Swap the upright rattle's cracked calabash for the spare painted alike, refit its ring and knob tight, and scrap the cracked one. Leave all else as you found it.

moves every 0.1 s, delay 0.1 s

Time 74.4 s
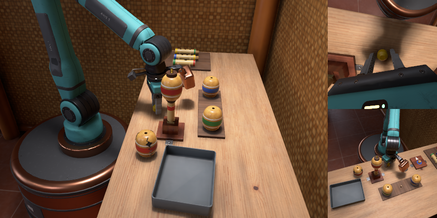C534 R496654474500600500474500597044

R499499500500500500460
R499499500500500500464
hold
hold
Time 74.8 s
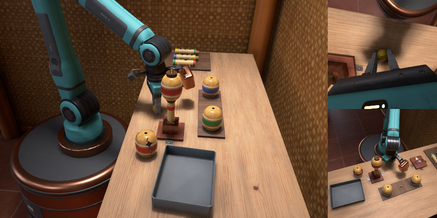C534 R496654474500600500474500597027

hold
R499486501500498500500
R499472501500495500500
R498456501500489499500
R498448500500484500500
R499440498500480500500
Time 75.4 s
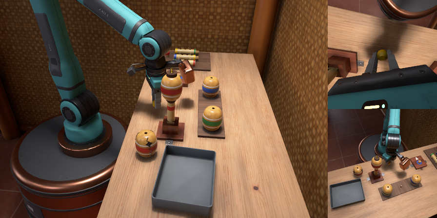C534 R496647474500600500469500595027

R500437494500478500500
R502435489500478500500
R504435484500478500500
R508437478500477500500
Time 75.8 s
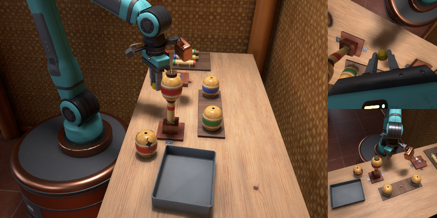C534 R496627472500600500447500585027

R510439473500477501500
R512443467500477501500
R514447462500478501500
R516453458500478500500
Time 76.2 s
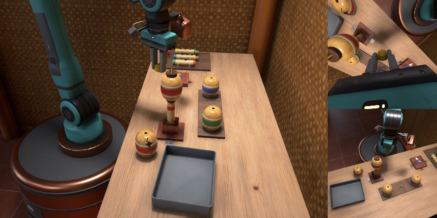C534 R500604462500600500424500565027

R517460456500479500500
R517471458500481500500
R516482461499485500500
R512495470499490500500
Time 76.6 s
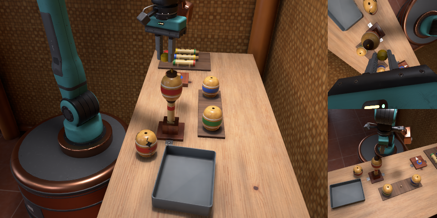C534 R505592448500600501411500545027

R508504480499494500500
R504506490
R501503496
hold
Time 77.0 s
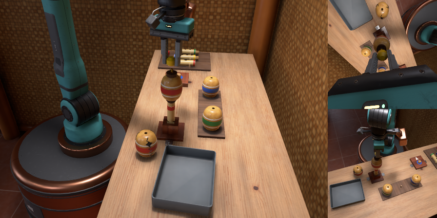C534 R508592442500600500408500539027

hold
hold
R499503501
R499507501
R499510501
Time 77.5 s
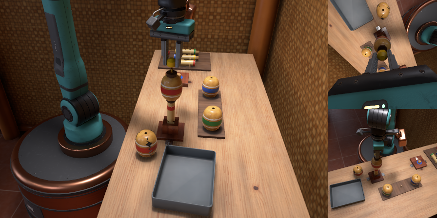C534 R508593441500600500408500539027

R499510501500503500500
R499507501500521500500
R499503501500543500500
R499500501500559500500
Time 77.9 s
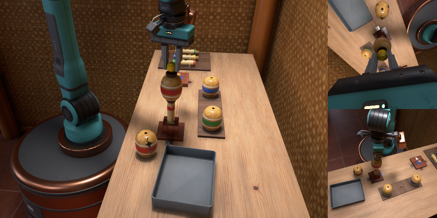C534 R508597441500600500410500545027

R499500501500566500500
R499500501500567499500
R499500501500568499500
R499500501500568499500
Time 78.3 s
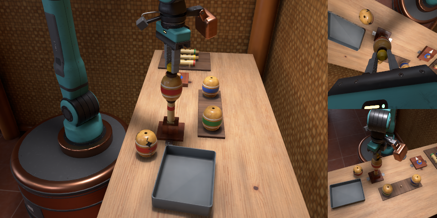C534 R508597441500600500461500592027

R499500501500569500500
R499500501500569500500
R499500501500568500500
R499500501500568500500
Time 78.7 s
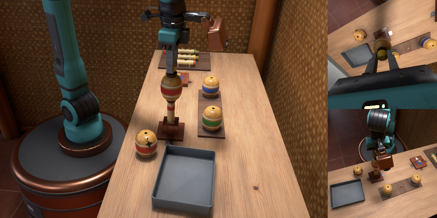C534 R508597441500600500548500588027

R499500501500568500500
R499500501500569500500
R499500501500569500500
R499500501500568500500
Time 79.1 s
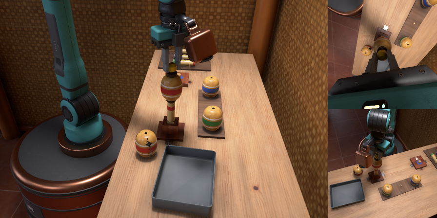C534 R508597441500600500596500528027

R499500501500568500500
R499500501500568500500
R499500501500569500500
R499500501500569500500
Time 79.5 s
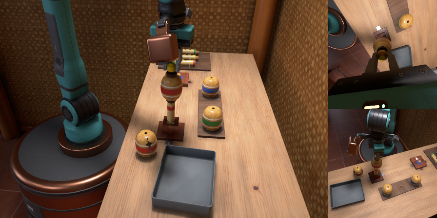C534 R508597441500600500592500460027

R499500501500569500500
R499500501500568500500
R499499501500568500500
R499499501500568500500
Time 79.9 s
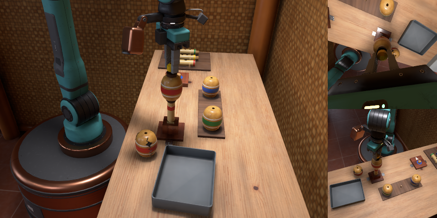C534 R508597441500600500526500403027

R499499500500565500510
R499499500500546500509
R499499500500525500500
R499499501
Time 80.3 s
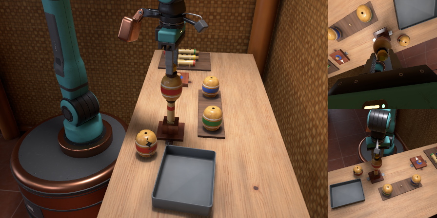C534 R508597441500600500464500407036

hold
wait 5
R498498501
hold
hold
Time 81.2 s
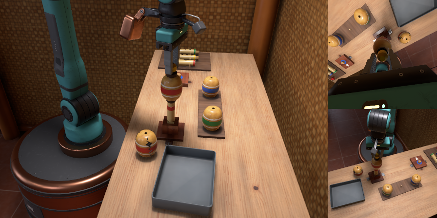C534 R508597441500600500457500410036

hold
R499499501500477500500
R499499501500454500500
R499499501500437500500
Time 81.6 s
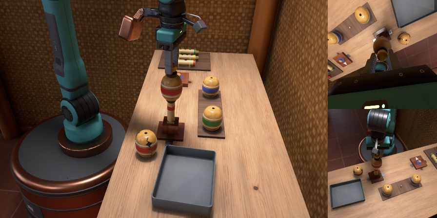C534 R508597441500600500477500403036

R499499501500431500500
R499499501500430500500
R499499501500429500500
R499498501500429500500
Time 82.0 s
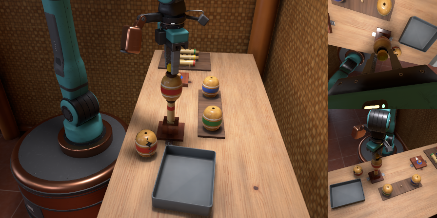C534 R508597441500600500554500416036

R499498501500429499500
R499498501500429499500
R498499501500429499500
R498499501499429499500
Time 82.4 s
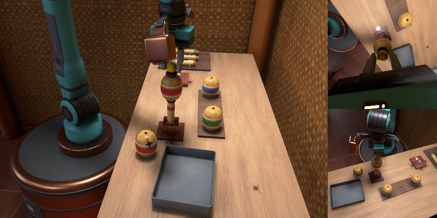C534 R508597441500600501599500484036

R499499501499429499500
R499498501500429500500
R499499501500429500500
R499499500500429500500
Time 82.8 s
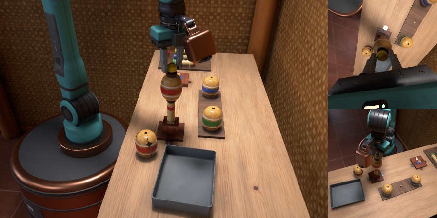C534 R508597442500600500585500553036

R499499500500429499500
R498498501500430499500
R498498501500430500500
R499498501500429500500
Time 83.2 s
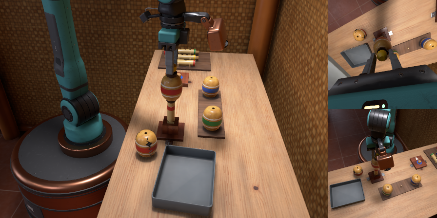C534 R508597441500600500508500600036

R499499501500429500500
R499499501500429500500
R499499501500429500500
R499499501500429500500
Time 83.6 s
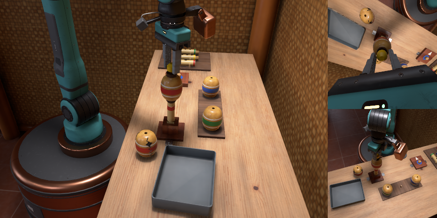C534 R508597442500600499440501580036

R499499500500429500500
R499499500500429501500
R499498501500429501500
R499498501500429501500
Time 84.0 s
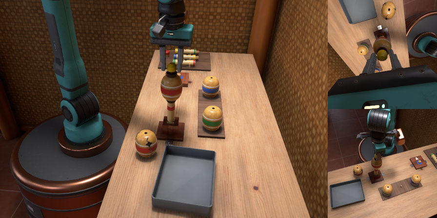C534 R508597441500600500400500510036

R499499501500433500500
R499499501500453500500
R499499501500475500500
hold
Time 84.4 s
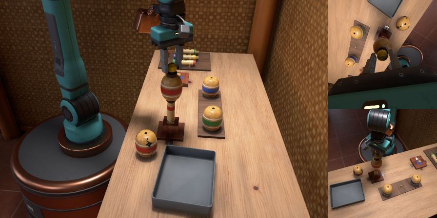C534 R508597441500600500417500444036

R499499501500498500464
hold
R498499500500500500500
hold
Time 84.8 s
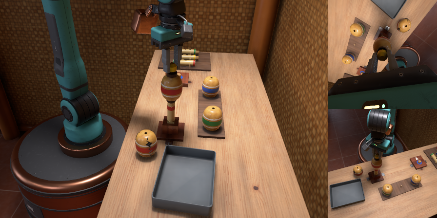C534 R508597442500600500419500441027

R499499501500504500500
R499499501500523500500
R499499501500545500500
R499499501500561500500
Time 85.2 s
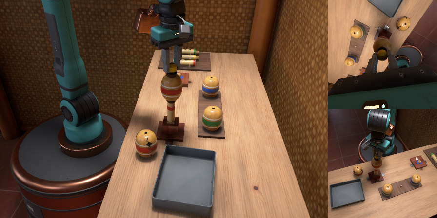C534 R508597441500600500412500452027

R499499501500568500500
R498499501500570500500
R498499501500571500500
R498499501500571500500
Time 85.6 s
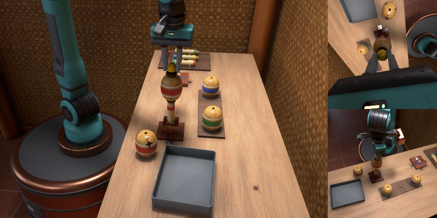C534 R508597441500600500404501528027

R498499501500571500500
R498499501501571500500
R498499501501571500500
R499499501501571500500
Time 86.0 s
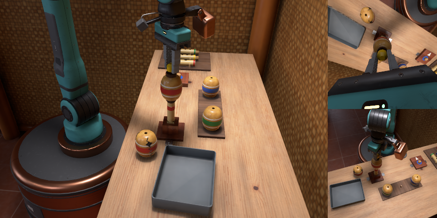C534 R508597441501600500456501590027

R499499501501571500500
R499499501500571500500
R499499501500571500500
R499499502500571500500
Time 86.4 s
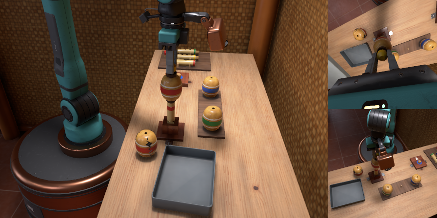C534 R508597441500600500546500589027

R499499501500571500500
R499499501500571500500
R499499501500571500500
R499499501500571500500
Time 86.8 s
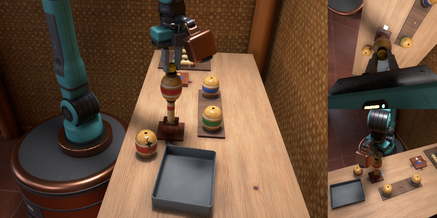C534 R508597441500600500596500527027

R499499501500571500500
R499499501500571499500
R499499501500571499500
R499499501500571500500
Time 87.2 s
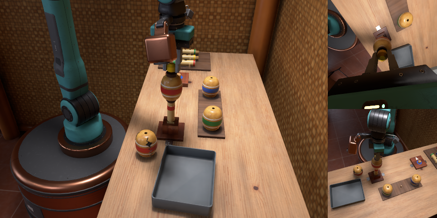C534 R508597441500600500590500456027

R499499501500570500500
R499499501500570500500
R499499501500571500500
R499499501500571500500
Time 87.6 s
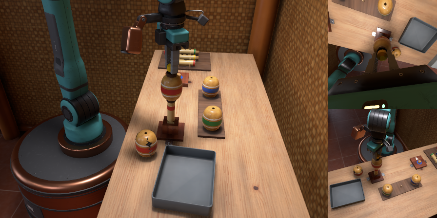C534 R508597441500600500519500402027

R499499501500567500510
R499499500500548500509
R499499500500526500500
hold
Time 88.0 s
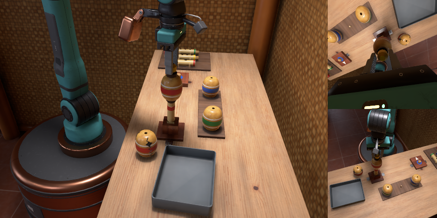C534 R508597441500600500459500409036

hold
hold
hold
R499498501500477500500
R499498501500454500500
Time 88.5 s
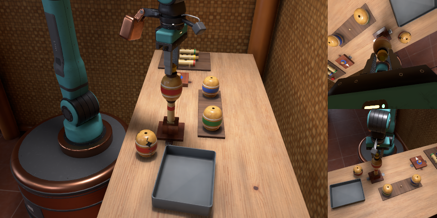C534 R508597441500600500458500409036

R499499501500437500500
R499499501500431500500
R499499501500429499500
R498499501500429499500
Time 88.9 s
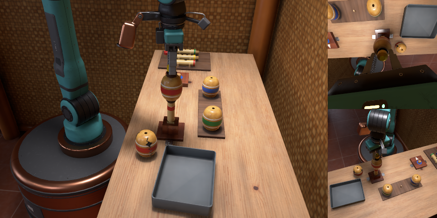C534 R508597441500600500526500403036

R498499501500429499500
R498498501499429500500
R499498501499429500500
R499498501499429500500
